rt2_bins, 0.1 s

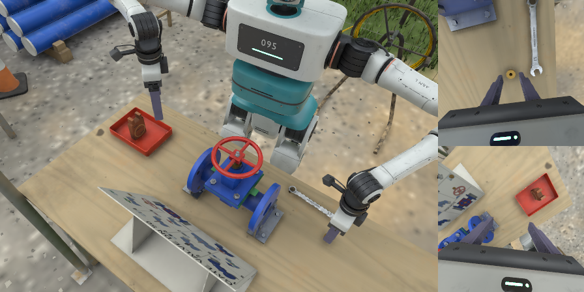R 394 -240 278, 0 0 -100, -77 -64 0, 100. L 398 386 53, 0 0 -100, -99 17 0, 46. Base. Camera 931 265 962, -55 -29 -78, -50 87 3

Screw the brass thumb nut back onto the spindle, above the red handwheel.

0 128 128 128 128 128 128 57 128 128 120 128 128 128 164 128 128 128
